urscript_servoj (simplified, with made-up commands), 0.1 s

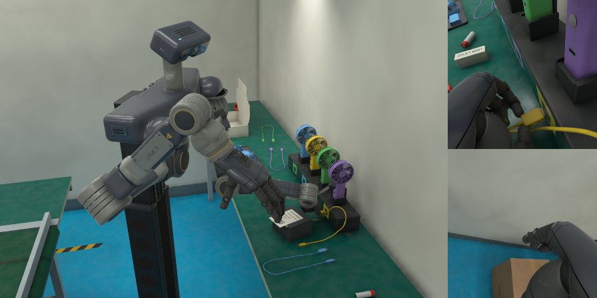R joints 92 101 -45 83 99 -98 -1, 385 -479 560, 0 0 -100, 100 0 0, 96, tips 15 -12 123, 21 106 124, 4 106 125, -13 107 122, -28 104 102. L joints -33 22 41 66 -58 -81 127, 495 312 32, 37 18 -91, 44 -90 0, 4, tips 17 -32 107, 18 -59 108, 6 -44 64, -10 -41 57, -22 -41 52. Torso joints 693. Base. Camera 549 -1207 1051, -26 87 -43, 96 27 -4
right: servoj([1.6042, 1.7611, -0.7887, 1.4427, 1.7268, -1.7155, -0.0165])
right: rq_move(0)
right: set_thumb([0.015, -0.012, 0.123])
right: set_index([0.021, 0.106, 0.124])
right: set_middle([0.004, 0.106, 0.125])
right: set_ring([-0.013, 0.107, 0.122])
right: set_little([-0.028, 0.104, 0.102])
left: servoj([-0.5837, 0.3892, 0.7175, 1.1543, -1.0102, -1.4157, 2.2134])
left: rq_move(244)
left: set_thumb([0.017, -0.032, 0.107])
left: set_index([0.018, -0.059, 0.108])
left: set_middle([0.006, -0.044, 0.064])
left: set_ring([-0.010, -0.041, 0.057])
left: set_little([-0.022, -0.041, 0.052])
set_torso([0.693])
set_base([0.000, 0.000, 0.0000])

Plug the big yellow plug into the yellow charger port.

right: servoj([1.6032, 1.7616, -0.7893, 1.4425, 1.7265, -1.7152, -0.0158])
left: servoj([-0.5749, 0.3967, 0.7175, 1.1447, -1.0148, -1.4105, 2.2119])
left: rq_move(255)
left: set_thumb([0.019, -0.047, 0.100])
left: set_index([0.021, -0.045, 0.100])
left: set_little([-0.021, -0.040, 0.052])
